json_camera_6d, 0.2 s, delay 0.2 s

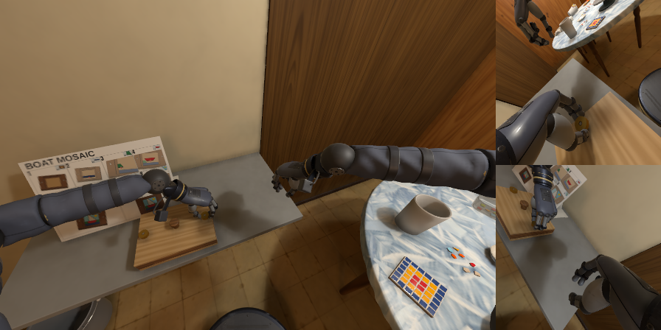R 121 87 558, 0 73 68, -72 -47 51, 21, tips 15 29 124, 24 64 125, 6 64 125, -10 40 66, -22 39 60. L -159 184 613, -1 73 68, -97 15 -17, 22, tips 16 -26 124, 23 -63 125, 6 -62 125, -10 -43 56, -22 -42 51. Base. Camera 617, 0 -73 -68
{"right": {"position": [0.121, 0.087, 0.558], "rotation": [-0.697, 0.489, -0.525, -0.717, -0.474, 0.511], "gripper": 0.021, "thumb": [0.015, 0.029, 0.124], "index": [0.024, 0.064, 0.125], "middle": [0.006, 0.064, 0.125], "ring": [-0.010, 0.040, 0.066], "little": [-0.022, 0.039, 0.060]}, "left": {"position": [-0.159, 0.184, 0.613], "rotation": [0.225, 0.666, -0.711, -0.974, 0.149, -0.169], "gripper": 0.022, "thumb": [0.016, -0.026, 0.124], "index": [0.023, -0.063, 0.125], "middle": [0.006, -0.062, 0.125], "ring": [-0.010, -0.043, 0.056], "little": [-0.022, -0.042, 0.051]}, "base": [0.000, 0.000, 0.000]}

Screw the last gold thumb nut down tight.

{"right": {"position": [0.121, 0.087, 0.559], "rotation": [-0.697, 0.488, -0.525, -0.717, -0.473, 0.512], "gripper": 0.021, "thumb": [0.015, 0.029, 0.124], "index": [0.024, 0.065, 0.125], "middle": [0.006, 0.065, 0.125], "ring": [-0.010, 0.040, 0.066], "little": [-0.021, 0.039, 0.060]}, "left": {"position": [-0.160, 0.184, 0.614], "rotation": [-0.508, 0.588, -0.630, -0.861, -0.348, 0.370], "gripper": 0.007, "thumb": [0.015, -0.035, 0.122], "index": [0.023, -0.058, 0.124], "middle": [0.006, -0.057, 0.123], "ring": [-0.010, -0.043, 0.056], "little": [-0.022, -0.042, 0.051]}, "base": [0.000, 0.000, 0.000]}
